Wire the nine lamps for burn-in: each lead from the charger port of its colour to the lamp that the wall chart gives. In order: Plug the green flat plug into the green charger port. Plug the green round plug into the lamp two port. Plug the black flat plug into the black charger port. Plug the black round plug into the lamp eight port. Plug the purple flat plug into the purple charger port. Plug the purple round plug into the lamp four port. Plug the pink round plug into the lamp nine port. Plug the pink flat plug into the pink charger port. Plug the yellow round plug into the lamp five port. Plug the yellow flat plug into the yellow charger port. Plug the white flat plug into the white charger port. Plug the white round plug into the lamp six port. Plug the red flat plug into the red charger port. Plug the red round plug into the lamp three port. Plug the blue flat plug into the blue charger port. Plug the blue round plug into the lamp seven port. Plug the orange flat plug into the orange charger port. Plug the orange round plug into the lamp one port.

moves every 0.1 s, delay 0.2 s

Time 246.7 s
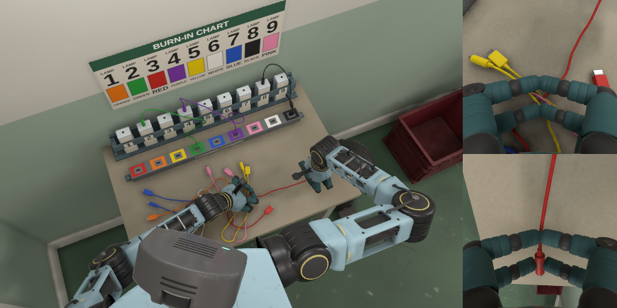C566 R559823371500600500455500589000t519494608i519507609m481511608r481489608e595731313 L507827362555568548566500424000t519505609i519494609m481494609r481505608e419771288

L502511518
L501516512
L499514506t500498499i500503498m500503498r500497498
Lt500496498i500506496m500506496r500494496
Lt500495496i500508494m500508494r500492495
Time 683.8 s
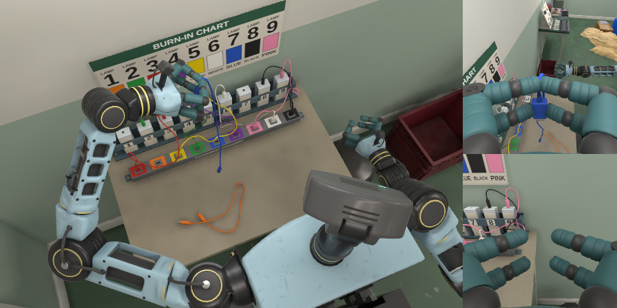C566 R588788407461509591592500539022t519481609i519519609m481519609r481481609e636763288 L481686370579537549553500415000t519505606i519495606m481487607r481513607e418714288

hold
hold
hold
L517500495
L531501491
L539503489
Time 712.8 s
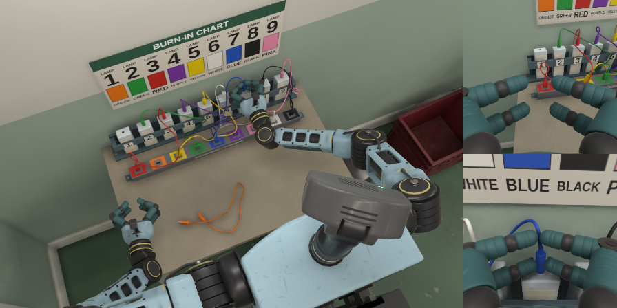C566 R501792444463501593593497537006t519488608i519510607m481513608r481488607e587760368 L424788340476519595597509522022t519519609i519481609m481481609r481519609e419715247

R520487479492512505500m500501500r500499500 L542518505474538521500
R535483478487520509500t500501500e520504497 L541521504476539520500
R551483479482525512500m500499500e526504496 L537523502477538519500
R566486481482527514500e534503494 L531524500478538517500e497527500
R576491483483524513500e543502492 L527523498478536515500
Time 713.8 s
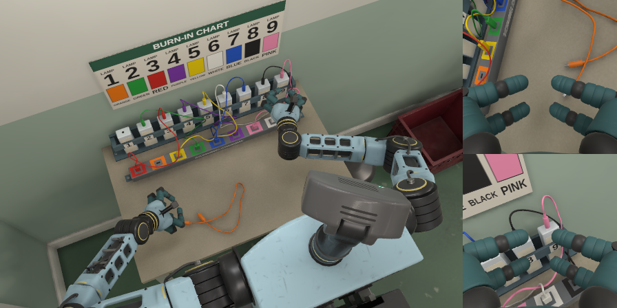C566 R536786430497525597597523497022t519481609i519520609m481519609r481481609e612762364 L451805341535578551550530419022t519519609i519481609m481481609r481519609e419720250

R576504468508485491500 L504523492478529527500
R574504466510481489500 L503522493481526529500
R571503467512479489500 L502520495484522529500
R563503469512479490500 L501518497490515523500
R553502474511481492500 L501515498494509515500
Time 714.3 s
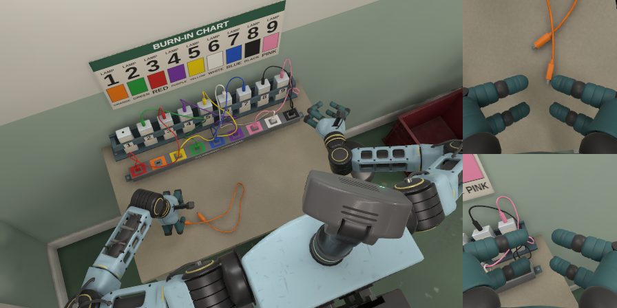C566 R568787419486520597598515511022t519481609i519520609m481519609r481481609e644744353 L453815337521597511505510401022t519519609i519481609m481481609r481519609e421742260

R539502480508485494500 L501511498497505508500
R528501487506489496500
R516500492503494497500 L500502499
R508500496
hold
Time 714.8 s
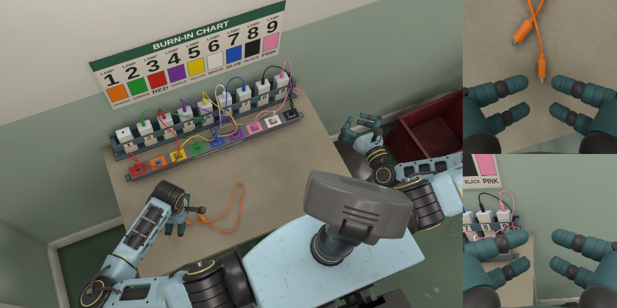C566 R588788409464509593593502536022t519481609i519520609m481519609r481481609e655724345 L453821336500600500490500401022t519519609i519481609m481481609r481519609e424750267

hold
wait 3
R499499499 L499501498
hold
hold
hold
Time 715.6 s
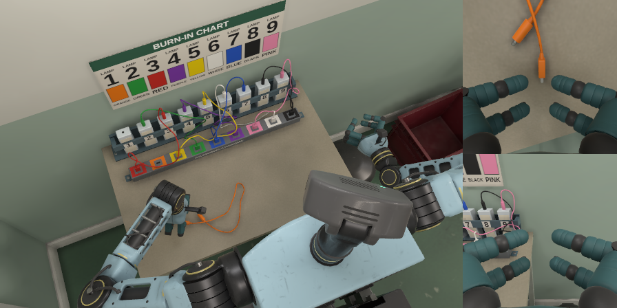C566 R590788408462509592593500538022t519481609i519520609m481519609r481481609e655723344 L452821336500600500489500401022t519519609i519481609m481481609r481519609e424750267

hold
L506502503501499500500t500499499i500502499m500502499r500498499
L512504506t500496497i500506496m500506496r500494496
L519509510500498500500t500498499i500503499m500503499r500497499
L521513511500498500500t500496498i500506497m500506497r500494497
L519517510500498500500t500500501i500501501m500501501r500499501
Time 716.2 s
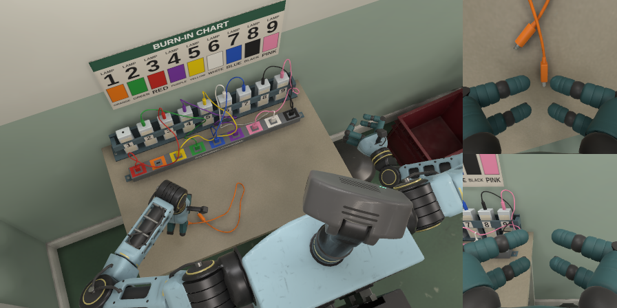C566 R589788408462509592593500538022t519481609i519520609m481519609r481481609e655723344 L454822337500600500490500400017t519517608i519484607m481484607r481516607e424751268

L515518507t500501502i500498502m500498502r500502502
L509516503
L504512501
L502508499
L500505498
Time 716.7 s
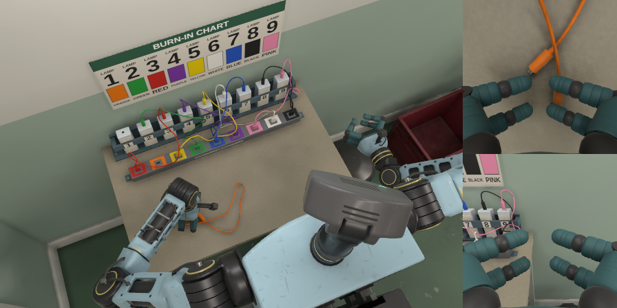C566 R589788408462509592593500538022t519481609i519520609m481519609r481481609e655723344 L461829341500600500492500400017t519517609i519484609m481484609r481516609e429758273

L500502495
L499500493500499500500
L499500490
L499501489
L499502488r500502502
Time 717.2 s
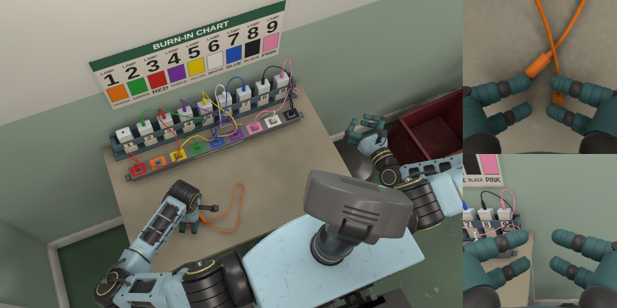C566 R590788408462509592593500538022t519481609i519520609m481519609r481481609e655723344 L461830340500600500493500400017t519517609i519483609m481483609r481515608e429758272

L499504488r500504503
L499505489
L499505491
L499502493r500501501
hold
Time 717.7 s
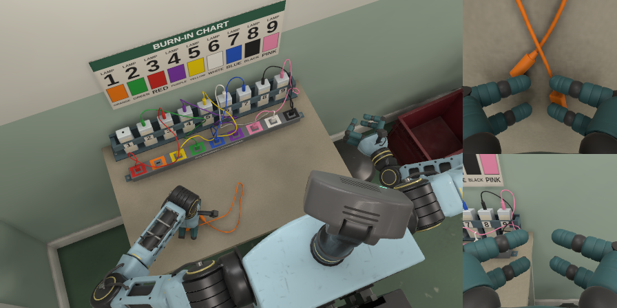C566 R589788408462509592593500538022t519481609i519520609m481519609r481481609e655723344 L461831335500600500493500400017t519517609i519483609m481483609r481517609e428757269

L500501496r500500501
hold
Lr500501501
hold
hold
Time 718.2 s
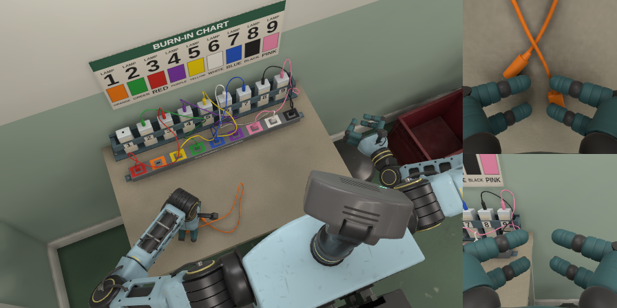C566 R590788408462509592593500538022t519481609i519520609m481519609r481481609e655723344 L461832334500600500493500400017t519517609i519483609m481483609r481515608e428756268

L499500498500491500500r500502502
L499500497500482500500
L499500494500477500500r500503502
L500501492501479500500
L500503490501486500500r500503502
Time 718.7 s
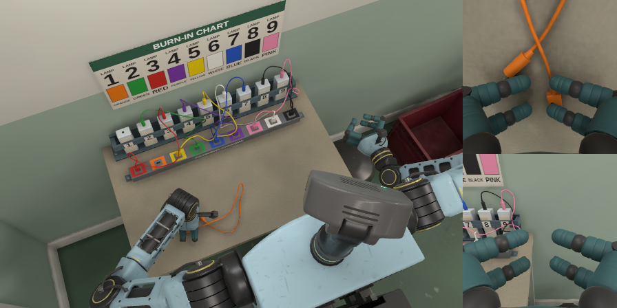C566 R589788408462509592593500538022t519481609i519520609m481519609r481481609e655723344 L461832334500600500504500400017t519517609i519483609m481483609r481516608e428757268

L500506489
L500509490500497500500r500503503
L499511492
Lr500507506
Lr500509509
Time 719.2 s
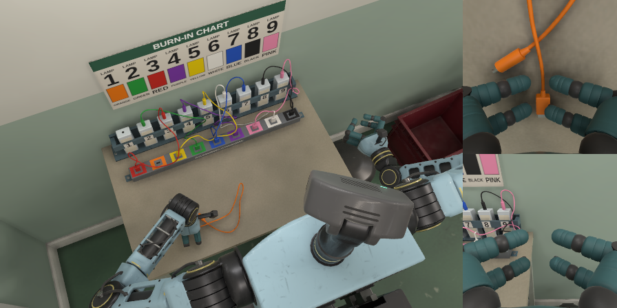C566 R590788408462509592593500538022t519481609i519520609m481519609r481481609e655723344 L461833331500600500520500402017t519517609i519483609m481483609r481512605e428756265

Lr500511511
L499506498r500513512
Lr500515513
Lr500517514
L499506497t500501500i500499500m500499500r500520515
L499506496r500522515
Lm500499500r500524515
Lr500526515
Lr500526515
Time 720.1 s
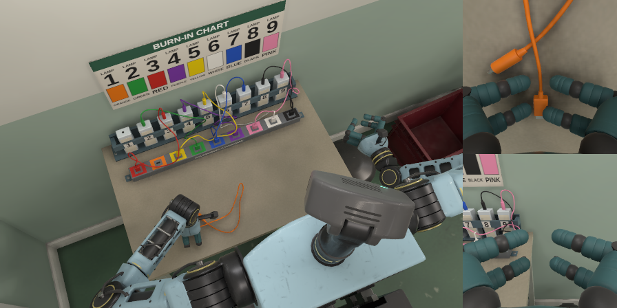C566 R590788408462509592593500538022t519481609i519520609m481519609r481481609e655723344 L461833330499600500521500402019t519517609i519483609m481483609r481511603e428756265

Lr500520512
Lr500506504
Lr500504504
Lr500503504
Lr500502504
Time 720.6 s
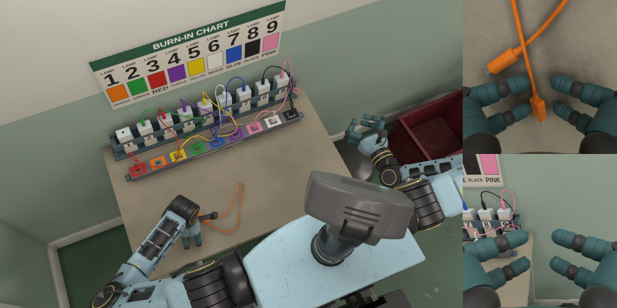C566 R590788408462509592593500538022t519481609i519520609m481519609r481481609e655723344 L461833330499600499521499402019t519518609i519482609m481482609r481523611e428756264

Lt500499500i500501500m500501500r500503503
Lt500495500i500505500m500505500r500495500
Lr500494499
Lt500495500i500505500m500505500
Lt500495500i500505500m500505500r500495500
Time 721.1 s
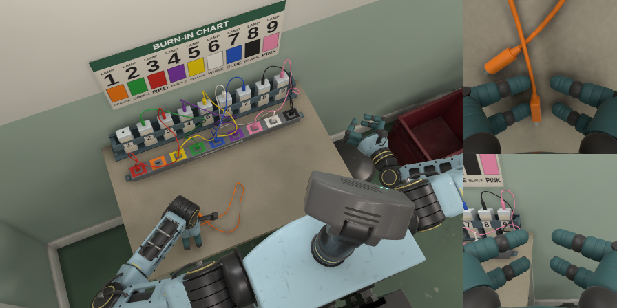C566 R590788408462509592593500538022t519481609i519520609m481519609r481481609e655723344 L461834329500600499521499402016t519516609i519483609m481483609r481521610e428756264

Lt500495500i500505500m500505500r500495500
Lt500495500i500504500m500505500
Lt500496501i500504501m500504501r500496501
Lt500496501i500504501m500499501r500501501
L499503499t500499500i500501500m500501500r500499500
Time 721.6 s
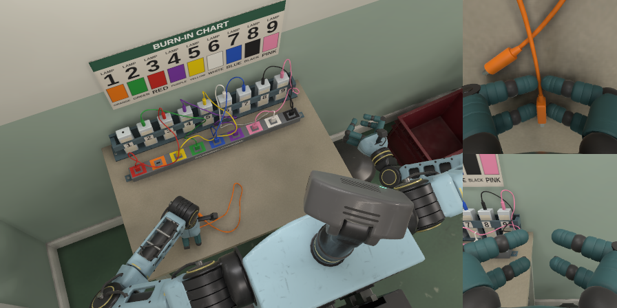C566 R590788408462509592593500538022t519481609i519520609m481519609r481481609e655723344 L461834329500600500521500402001t519508608i519491608m481491608r481514608e428756264

Lt500497498i500505497m500505497r500495497
R499500499 Lt500495496i500508494m500509494r500491495
Lt500493495i500510493m500510493r500490494
L499500499r500490494
L499496499t500494496
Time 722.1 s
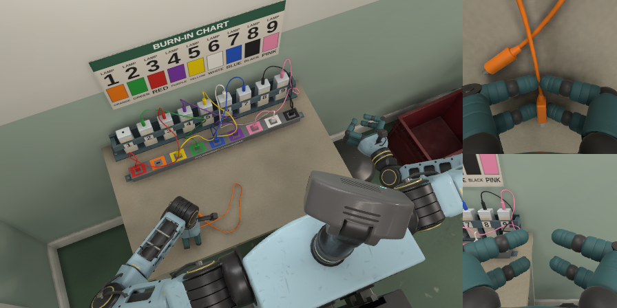C566 R590788408462509592593500538022t519481609i519520609m481519609r481481609e655723344 L461834329500600500521500402000t519507609i519491609m481492609r481513608e428756264

L499489500
L499482500
L500482499
hold
hold
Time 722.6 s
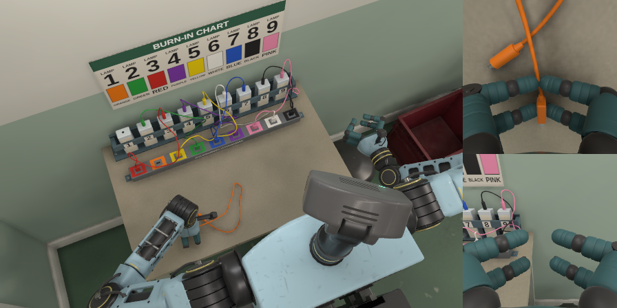C566 R589788408462509592593500538022t519481609i519520609m481519609r481481609e655723344 L460831329500600500521500402000t519507609i519492608m481492608r481513608e427755264

hold
hold
L498504498
L496509497
L495513497
L495513497
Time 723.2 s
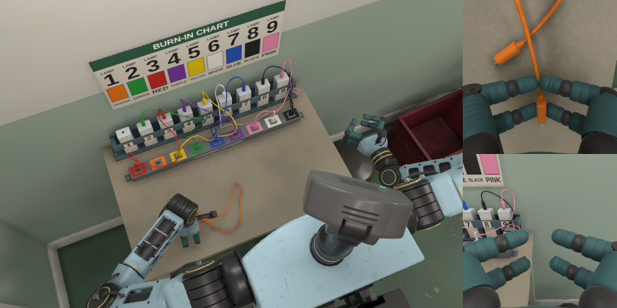C566 R589788408462509592593500538022t519481609i519520609m481519609r481481609e655723344 L460829329500600500520500402000t519507609i519492608m481492608r481513608e427754263

L497511498
L498508499
hold
hold
hold
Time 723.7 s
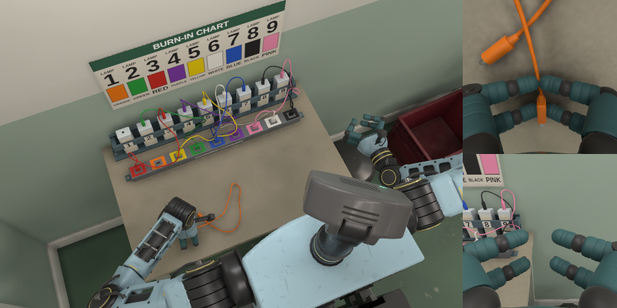C566 R589788408462509592593500538022t519481609i519520609m481519609r481481609e655723344 L459834328500600500520500402000t519507609i519492608m481492608r481513608e427755263

Lr500491494
Lt500498497i500505496m500505496r500494496
Lt500505499i500498499m500497499r500500499
Lt500509500i500493500m500492500r500503500
Lt500509501i500491501m500492501r500504501
Lm500493501r500504501
